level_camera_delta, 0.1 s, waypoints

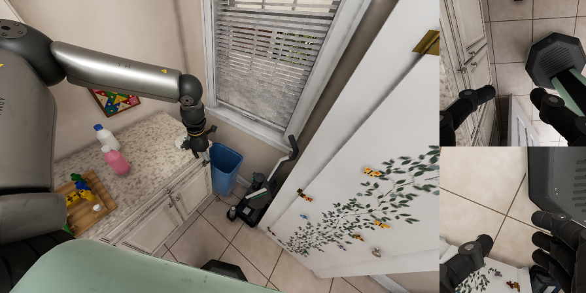R 321 1109 -141, 0 100 -1, -98 0 20, 40, tips 0 -30 145, 23 28 146, 0 28 146, -23 28 146. L -81 481 382, 0 100 0, 67 0 -74, 35, tips 0 27 145, 23 -103 129, 0 -26 147, -23 -103 129. Base. Head 12 47. Camera 1667, 0 73 69, 100 0 0

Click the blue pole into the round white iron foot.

R500500500501500500501t500500500i500500500m500500500r500500500 L500499497500500499500t500500500i500500499m500500500r500500499 B527504532
